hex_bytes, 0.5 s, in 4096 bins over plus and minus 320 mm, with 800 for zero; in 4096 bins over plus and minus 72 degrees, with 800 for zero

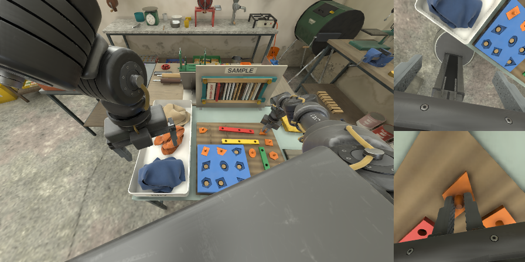R 483 755 547, 0 100 0, 81 0 -58, 16. L -118 308 166, 0 100 0, 93 0 38, 110. Camera 789, 0 81 59, 100 0 0

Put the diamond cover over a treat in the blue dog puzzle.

801801796800800800EBB800800800800800800000
